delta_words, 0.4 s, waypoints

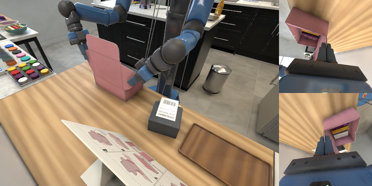R -263 330 629, 30 88 -36, 78 -1 63, 6. L -26 348 451, -61 74 27, -40 1 -92, 6. Base. Camera 1293, 1 68 74, 100 -2 0

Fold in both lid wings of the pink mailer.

R right 15 away 8 tipnear 1 cw 18 tipleft 1 close 6 L right 3 down 1 away 16 tipnear 1 ccw 18 tipleft 1 close 6 B500500500
